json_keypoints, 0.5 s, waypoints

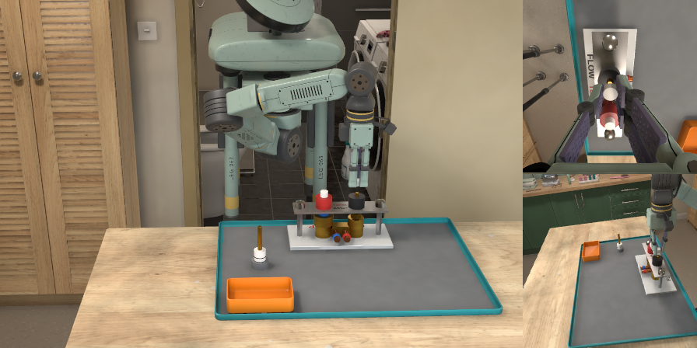R 624 172 169, 0 0 -100, 100 0 0, 16. Base. Camera 2307 -104 879, -92 2 -38, 3 100 0
{"arm": {"points": [623.4, 171.9, 289.0, 605.3, 172.4, 169.0, 641.7, 172.4, 169.0]}, "base": [0.0, 0.0, 0.000]}

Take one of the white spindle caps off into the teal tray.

{"arm": {"points": [682.0, 190.4, 256.9, 672.1, 190.0, 136.9, 692.1, 190.0, 136.9]}, "base": [0.0, -0.4, 0.000]}
